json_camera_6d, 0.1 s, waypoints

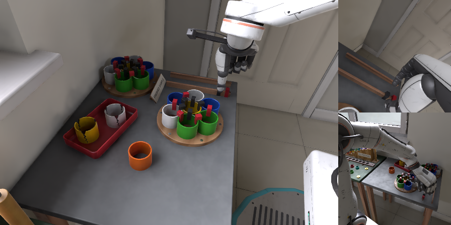R 172 -103 773, -2 71 70, 30 -67 68, 23, tips 21 35 177, 22 98 178, 9 62 105, -14 57 93, -30 56 84. Base. Camera 493, 5 -74 -67
{"arm": {"position": [0.172, -0.103, 0.773], "rotation": [-0.954, -0.222, 0.200, 0.298, -0.668, 0.682], "gripper": 0.023, "thumb": [0.021, 0.035, 0.177], "index": [0.022, 0.098, 0.178], "middle": [0.009, 0.062, 0.105], "ring": [-0.014, 0.057, 0.093], "little": [-0.030, 0.056, 0.084]}, "base": [0.000, 0.000, 0.000]}

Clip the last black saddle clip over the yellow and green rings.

{"arm": {"position": [0.173, -0.103, 0.773], "rotation": [-0.957, -0.223, 0.185, 0.288, -0.680, 0.675], "gripper": 0.022, "thumb": [0.021, 0.036, 0.177], "index": [0.021, 0.097, 0.178], "middle": [0.009, 0.062, 0.106], "ring": [-0.014, 0.057, 0.093], "little": [-0.030, 0.056, 0.083]}, "base": [0.000, 0.000, 0.000]}
